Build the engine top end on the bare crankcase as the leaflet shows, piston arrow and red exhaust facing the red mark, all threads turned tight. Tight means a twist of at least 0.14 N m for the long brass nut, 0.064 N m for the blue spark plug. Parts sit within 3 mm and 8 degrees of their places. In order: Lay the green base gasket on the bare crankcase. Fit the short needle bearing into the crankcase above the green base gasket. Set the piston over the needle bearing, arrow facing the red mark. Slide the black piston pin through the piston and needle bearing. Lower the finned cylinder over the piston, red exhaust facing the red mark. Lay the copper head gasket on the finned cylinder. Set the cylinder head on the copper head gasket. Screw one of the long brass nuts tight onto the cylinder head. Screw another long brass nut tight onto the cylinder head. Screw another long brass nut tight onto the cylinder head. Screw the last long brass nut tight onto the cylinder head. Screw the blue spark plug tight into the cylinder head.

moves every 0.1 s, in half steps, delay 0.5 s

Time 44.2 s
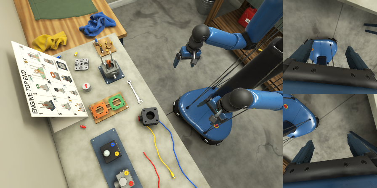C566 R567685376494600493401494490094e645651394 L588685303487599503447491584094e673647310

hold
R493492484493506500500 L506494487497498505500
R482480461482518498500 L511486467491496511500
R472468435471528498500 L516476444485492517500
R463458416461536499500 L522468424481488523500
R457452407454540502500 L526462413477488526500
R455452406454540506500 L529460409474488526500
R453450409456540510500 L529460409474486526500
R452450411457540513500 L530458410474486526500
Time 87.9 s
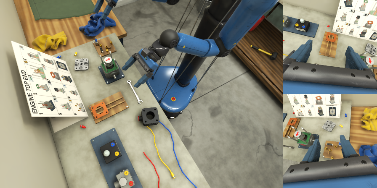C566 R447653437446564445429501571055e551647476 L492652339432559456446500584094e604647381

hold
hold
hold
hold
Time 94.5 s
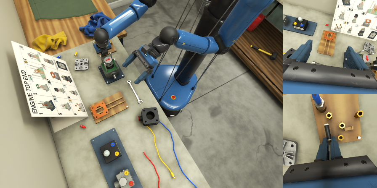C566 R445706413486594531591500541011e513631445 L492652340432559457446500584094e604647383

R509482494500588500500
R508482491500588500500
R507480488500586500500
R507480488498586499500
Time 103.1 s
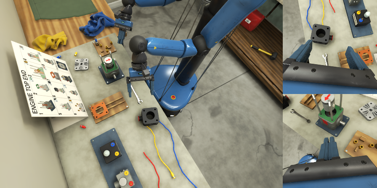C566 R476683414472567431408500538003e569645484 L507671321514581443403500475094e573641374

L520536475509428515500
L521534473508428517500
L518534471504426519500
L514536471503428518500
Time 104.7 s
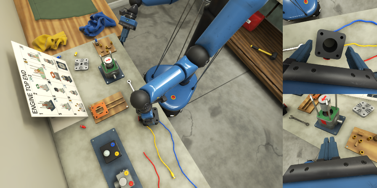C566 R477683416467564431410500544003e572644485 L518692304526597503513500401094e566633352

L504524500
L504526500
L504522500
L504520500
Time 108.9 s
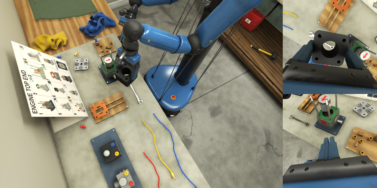C566 R477683415467565431410500544003e571644485 L484660351481597482433500575086e566638375

hold
hold
L502494501
hold
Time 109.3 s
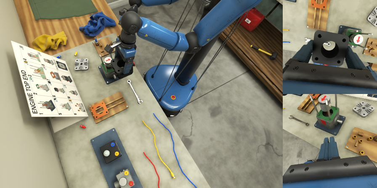C566 R477683415467565431410500544003e571644485 L481657356478597487452501588086e564638376

hold
hold
L487496518
L470498536
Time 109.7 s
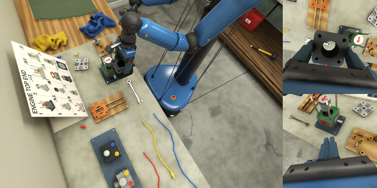C566 R477683415467565431410500544003e571644485 L481657356478597487452500588086e564638376

L453498553
L441498564
L437500571
L438500569
L451498556
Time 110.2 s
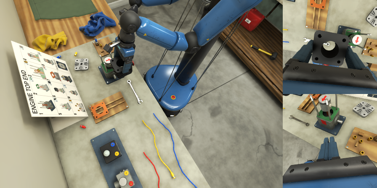C566 R477683415467565431410500544003e571644485 L478658359478597487452500588086e562637377

L465496542
L482500522
L497504505
L503504499
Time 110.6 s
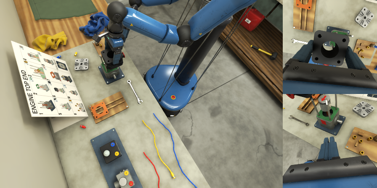C566 R477683415467565431410500544003e571644485 L464659374478597487452501588086e552631382

L503504499
L503504499
L503504499
L504502500
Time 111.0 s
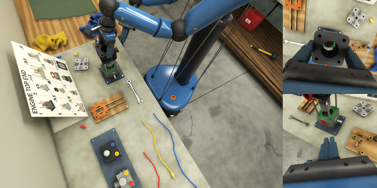C566 R477683415467565431410500544003e571644485 L459661380478597487452500588086e548628384

hold
hold
L504508500
L504518500
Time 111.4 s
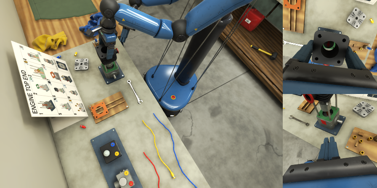C566 R477683415467565431410500544003e571644485 L459662379477597487452500588086e549629384

L504518500
L503512499
L503510499
L503506499
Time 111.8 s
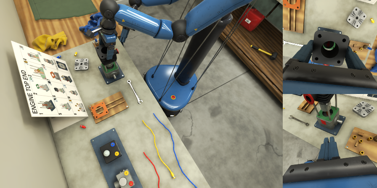C566 R477683415467565431410500544003e571644485 L459664379477597487452500588086e549629384

L504502500
hold
hold
hold
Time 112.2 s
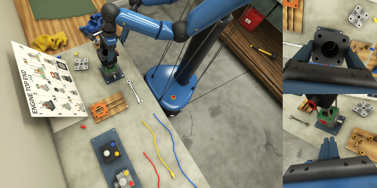C566 R477683415467565431410500544003e571644485 L459668379477597487452500588086e550630384

L504514500
L504536500
L503548499
L504548500
L504536500
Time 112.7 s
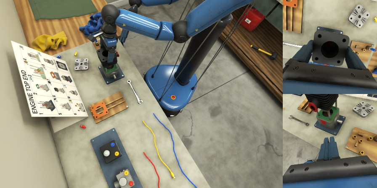C566 R477683415467565431410500544003e571644485 L459669379477597487452500588086e550630384

L504522500
hold
L503498499
hold
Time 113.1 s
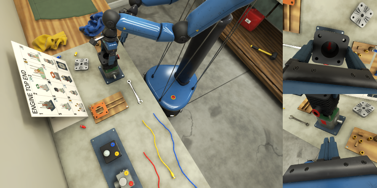C566 R477683415467565431410500544003e571644485 L459679379477597487452500588086e552631384

hold
L502494501500500500500
hold
hold
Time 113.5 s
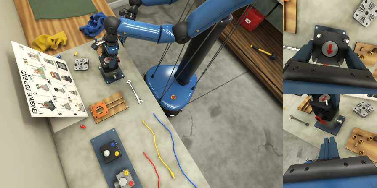C566 R477683415467565431410500544003e571644485 L459682379477597488452500588086e552631384

hold
L502498501500500500510
hold
hold
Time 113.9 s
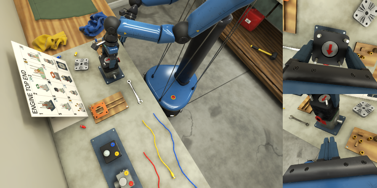C566 R477683415467565431410500544003e571644485 L459682379477597488452500588086e552631384

hold
hold
hold
hold
hold
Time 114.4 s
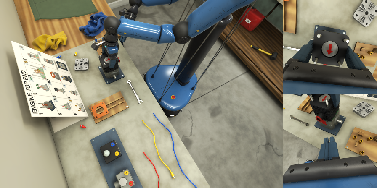C566 R477683415467565431410500544003e571644485 L459682379477597488452500588088e552631384

hold
hold
L501500498
L499500497498500499500
hold
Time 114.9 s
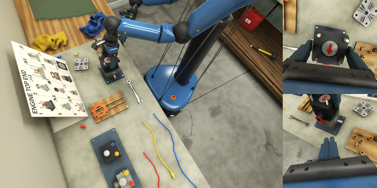C566 R477683415467565431410500544003e571644485 L459682380477597488452500588094e552631384

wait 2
L506478501
L508454498
L503440473496500507500
L495440440492500516500
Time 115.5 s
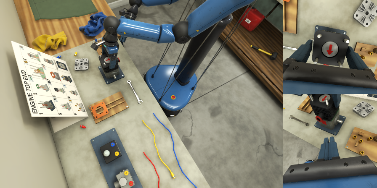C566 R477683415467565431410500544003e571644485 L459682379478597487452501588094e552631384

L491458412489500521500
L488482395488500523500
L485506392487500525500
L486524394487500525500
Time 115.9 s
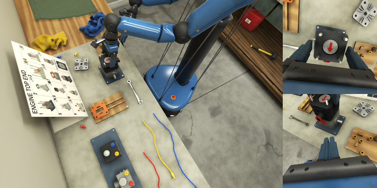C566 R477683415467565431410500544003e571644485 L460676379477596487452501588094e553631384

L486540402485500524500
L488554410485500524500
L488564417487500525500
L491570421487500525500
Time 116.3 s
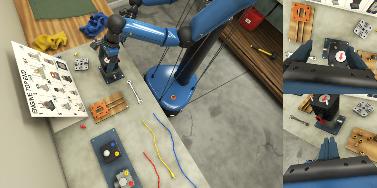C566 R477683415467564431410500544003e571644485 L457669356460589478452500588094e558635377

L489572423487500525500
L492570426487500525500
L493560439489500521500
L494544456493500515500
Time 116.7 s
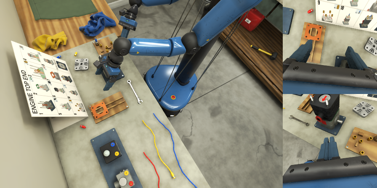C566 R477683415467565431410500544003e571644485 L454678337446579470452501588094e564637373

L496522476496500510500
hold
hold
hold
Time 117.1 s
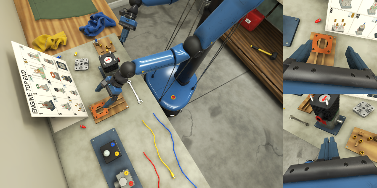C566 R477683415467565431410500544003e571644485 L452693320434565463452501588094e564637368

hold
hold
L490514496
L484526492
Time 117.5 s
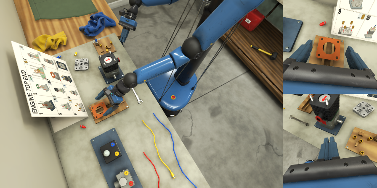C566 R477683415467565431410500544003e571644485 L452698316430560462452500588094e563636366

L482526491
L485524490
L485520490
L487516494
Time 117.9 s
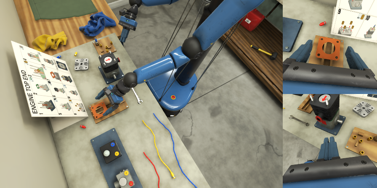C566 R477683415467564431410500544003e571644485 L450700315430560462452500588094e561635366

L494508499
hold
hold
L502500501
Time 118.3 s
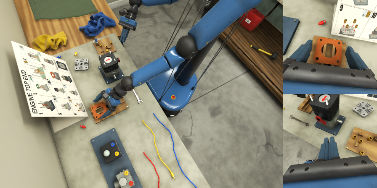C566 R477683415467565431410500544003e571644485 L447704313430560462452500588094e552628362

hold
L500500500500500500483
hold
hold
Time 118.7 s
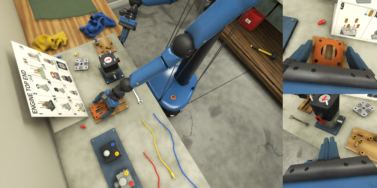C566 R477683415467565431410500544003e571644485 L446705313430560462452500588094e549626361

hold
hold
hold
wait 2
L505484508
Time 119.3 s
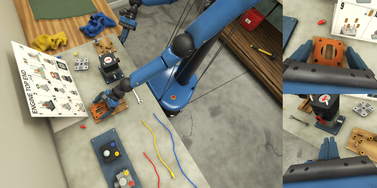C566 R477683415467565431410500544003e571644485 L446706313430560462452500588083e549626361

L510466518
L519456533
L531448548
L538444559498500499500
L540438568
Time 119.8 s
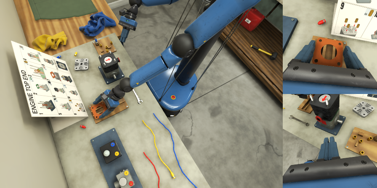C566 R477683415467565431410500544003e571644485 L446705313430560462452500588080e552628362

L541434570
L543434571
L543434571
L543434571
